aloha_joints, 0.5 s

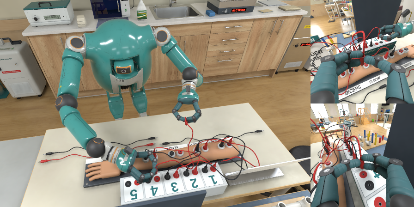R joints 78 33 -39 53 118 -34 24, 758 -21 148, 54 81 -24, 83 -55 0, 4, tips 0 -12 130, 12 7 131, -12 10 132. L joints 49 39 -8 117 37 -64 97, 627 152 212, 82 -42 -38, -50 -86 -12, 4, tips 0 12 129, 12 -8 130, -12 -11 131. Torso joints 425. Base. Camera 1084 -121 780, -71 22 -67, 31 95 -1
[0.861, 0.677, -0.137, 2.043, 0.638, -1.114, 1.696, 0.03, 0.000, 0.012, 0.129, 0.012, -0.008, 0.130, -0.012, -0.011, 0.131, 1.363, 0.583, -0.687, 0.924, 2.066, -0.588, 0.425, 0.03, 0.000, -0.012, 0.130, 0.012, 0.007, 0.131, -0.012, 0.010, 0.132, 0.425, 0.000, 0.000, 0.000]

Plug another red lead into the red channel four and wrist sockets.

[0.869, 0.347, -0.253, 2.017, 0.197, -1.043, 1.886, 0.00, 0.000, -0.004, 0.118, 0.012, 0.004, 0.122, -0.012, 0.004, 0.123, 1.358, 0.572, -0.676, 0.912, 2.070, -0.592, 0.400, 0.00, 0.000, 0.004, 0.119, 0.012, -0.006, 0.123, -0.012, -0.005, 0.123, 0.425, 0.000, 0.000, 0.000]
